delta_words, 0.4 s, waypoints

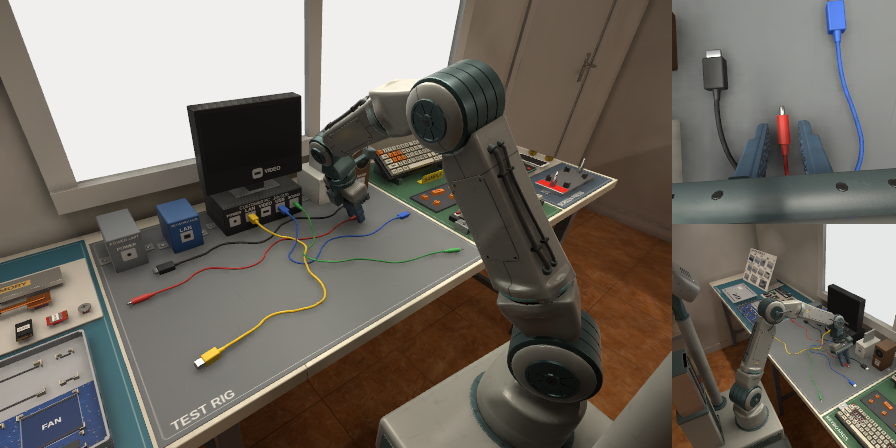R 72 490 808, 33 91 25, 61 0 -79, 28. Camera 505, 2 54 84, 100 -4 0

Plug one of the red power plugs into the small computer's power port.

R down 2 tipaway 0 close 28
